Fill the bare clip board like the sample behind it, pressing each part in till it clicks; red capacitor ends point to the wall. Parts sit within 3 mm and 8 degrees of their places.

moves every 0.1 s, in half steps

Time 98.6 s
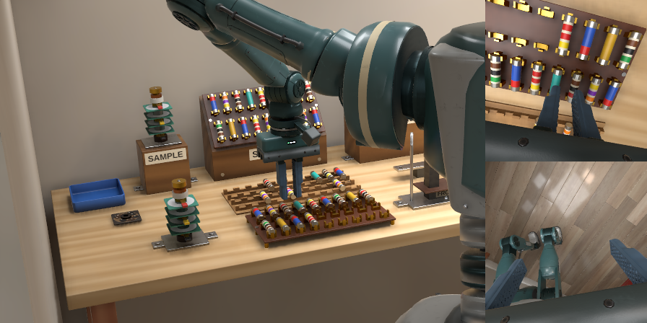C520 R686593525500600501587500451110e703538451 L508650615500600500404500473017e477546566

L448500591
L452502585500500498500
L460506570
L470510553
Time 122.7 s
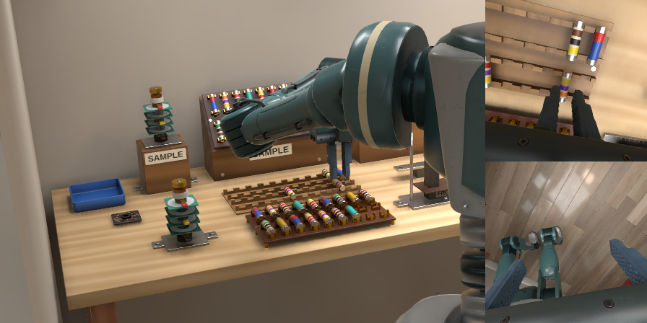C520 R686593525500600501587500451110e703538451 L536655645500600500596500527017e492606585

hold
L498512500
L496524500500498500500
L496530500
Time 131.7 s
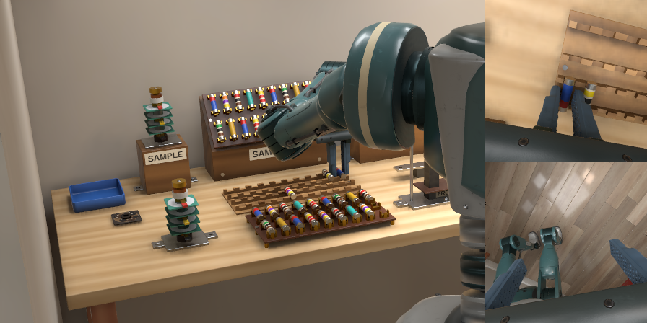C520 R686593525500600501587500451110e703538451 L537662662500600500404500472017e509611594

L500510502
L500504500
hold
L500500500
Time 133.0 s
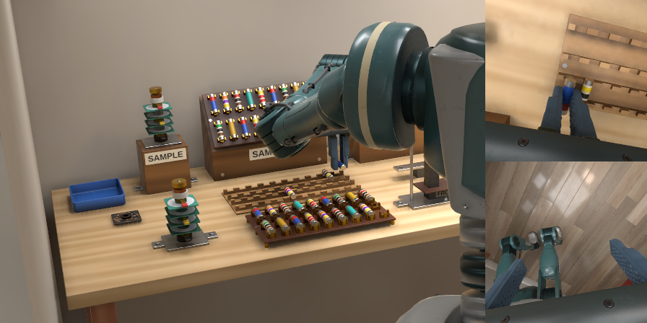C520 R686593525500600501587500451110e703538451 L537656661500600500404500472011e507610593

L512474441
L519484416
L523494398e442502457
L526498390e438482461
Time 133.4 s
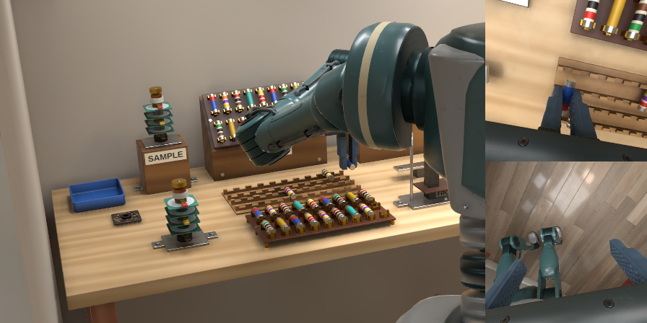C520 R686593525500600501587500451110e703538451 L541652645500600501404500472011e497611586

L527502386e442476463
L528504386e453482467
L528504390
L525502398498498500500
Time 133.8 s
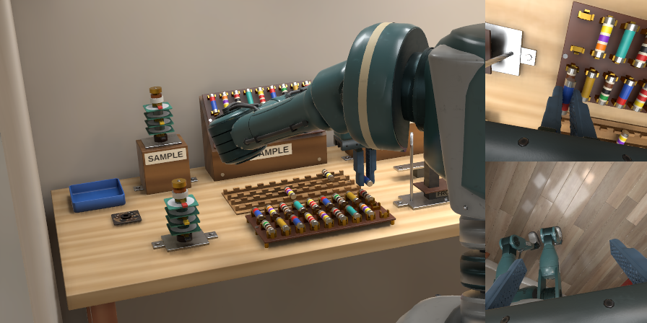C520 R686593525500600501587500451110e703538451 L547652622500600501404500472011e487607579

L521504416
L515506437
L510510461
L506512481
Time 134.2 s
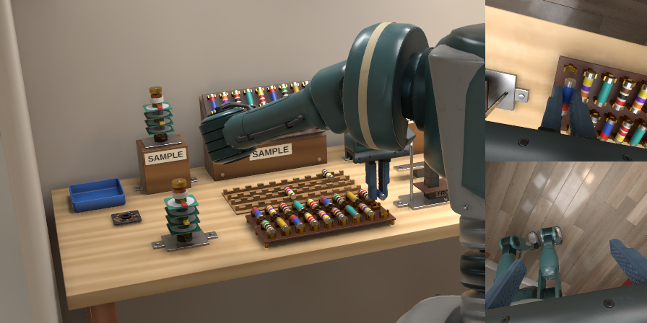C520 R686593525500600501587500451110e703538451 L551653608500600500404500472011e483606576

L503510492
hold
hold
hold
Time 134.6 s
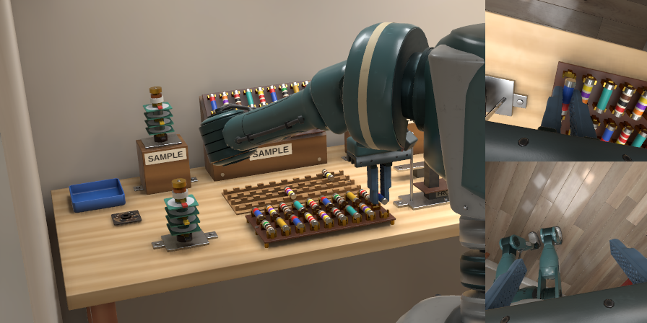C520 R686593525500600501587500451110e703538451 L551654607500600500404500472011e483606576

L500512502
L500522502
L502522502
L502518500
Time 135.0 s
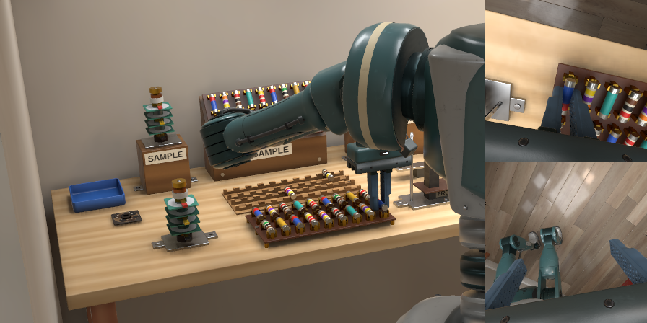C520 R686593525500600501587500451110e703538451 L551658607500600500404500472011e484608575

L500520500
L500524500
L500520500
hold
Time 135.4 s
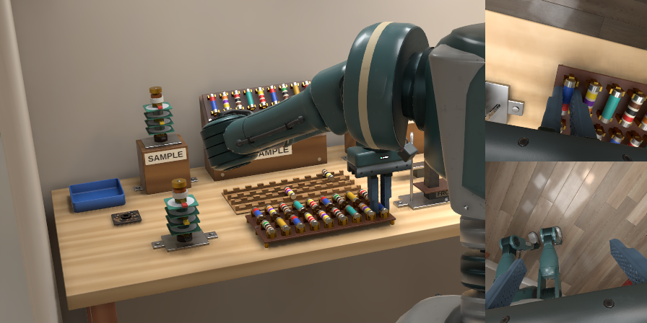C520 R686593524500600501587500451110e703538451 L551659607500600500404500472011e484608575

L500510500
L500500500
L500498500
hold
hold
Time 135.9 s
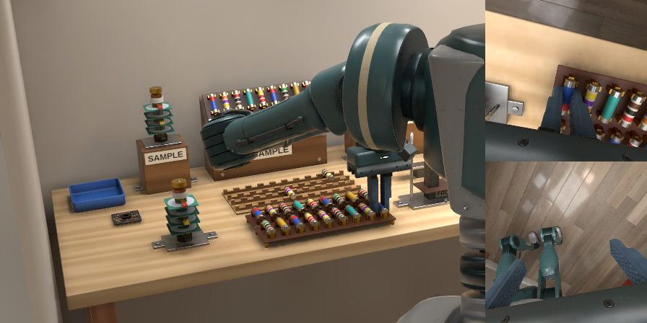C520 R686593525500600501587500451110e703538451 L551659607500600500404500472011e484608575

hold
L500498502500502500510
L500498502500502500506
L500498500
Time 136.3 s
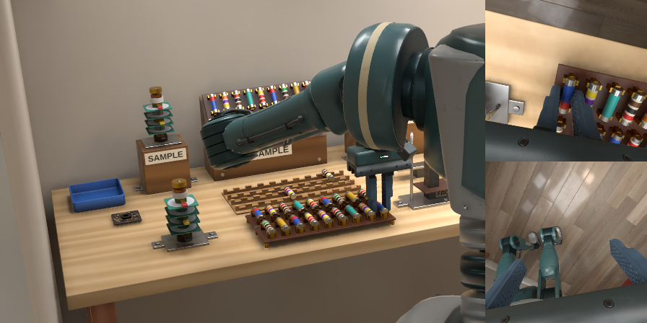C520 R686593525500600501587500451110e703538451 L551659607500600500404500472017e484608575

hold
L500490498
L500472500
L500458500
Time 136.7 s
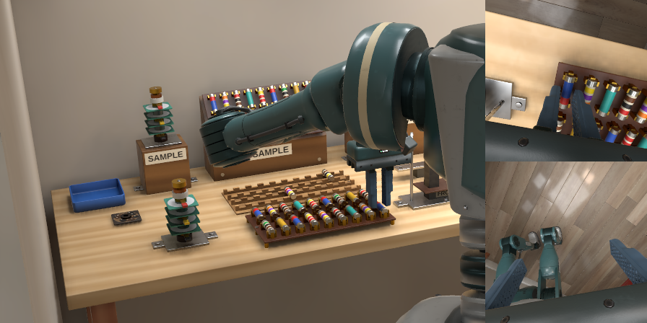C520 R686593525500600501587500451110e703538451 L551655607500600500404500472017e484607575

L500456498
L499444494
L495420489e488450515
L492402483500500502540e484428518
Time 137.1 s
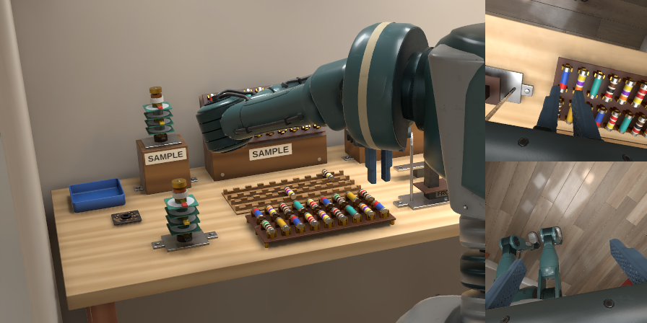C520 R686593525500600501587500451110e703538451 L551640606500600500404500472018e483601578

L493400475500500502540e484428514
L491408471500500500540e489436507
L491422469498500500540e488446501
L491442471498498500540
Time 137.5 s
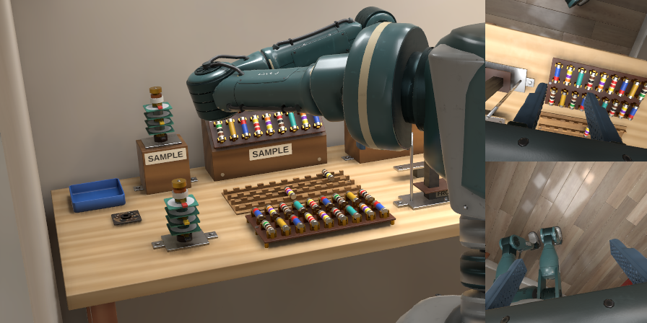C520 R686593525500600501587500451110e703538451 L549623600500600500404500472049e480587579

L493464475500500500540
L494482483500500500540
L497492490500500500540
L500498496498500500534
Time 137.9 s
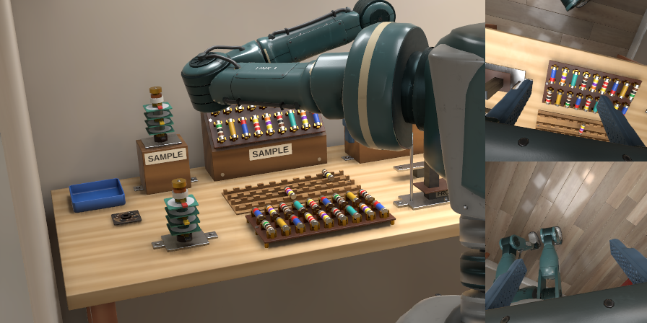C520 R686593525500600501587500451110e703538451 L548618596500600500404500472090e478582578

hold
hold
hold
hold
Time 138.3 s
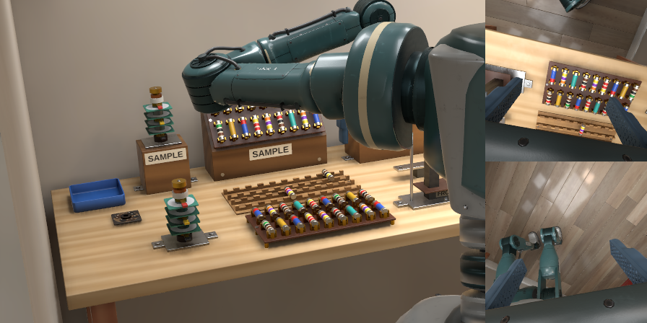C520 R686593525500600501587500451110e703538451 L548618596500600500404500472110e478583578

hold
hold
hold
hold
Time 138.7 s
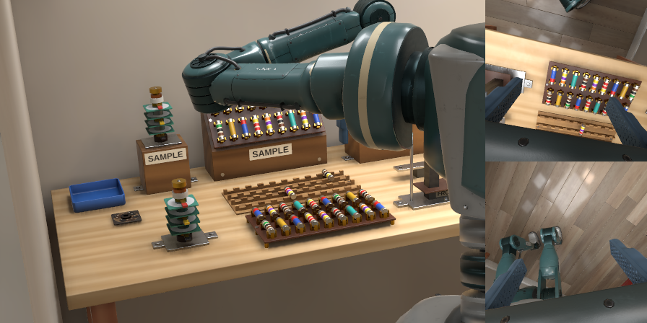C520 R686593525500600501587500451110e703538451 L548618596500600500404500472110e478583578

hold
